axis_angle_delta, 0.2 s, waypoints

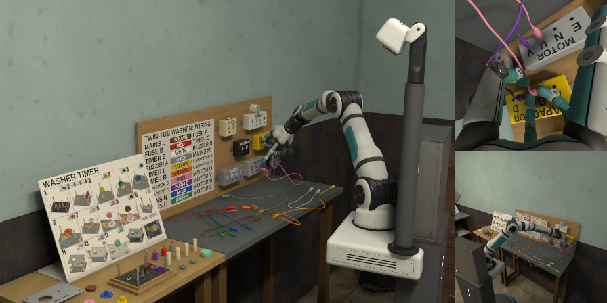R 647 -539 161, 69 -22 -69, 71 -1 71, 16, tips 0 -17 133, 113 -37 129, 12 12 131, -10 11 131, -111 -36 131. Base. Camera -269 1810 721, 42 -88 -22, -90 -43 0

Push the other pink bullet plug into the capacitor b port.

position: 0.7 0.0 0.1; rotation: -0.56 -0.82 -0.08 0.3; gripper: 2.7; thumb: 0.0 -0.2 0.1; index: 0.0 0.0 0.0; middle: -2.3 1.2 -0.4; ring: 2.0 1.2 -0.3; little: -0.3 -0.1 -0.3
base: 0.0 0.0 0.0
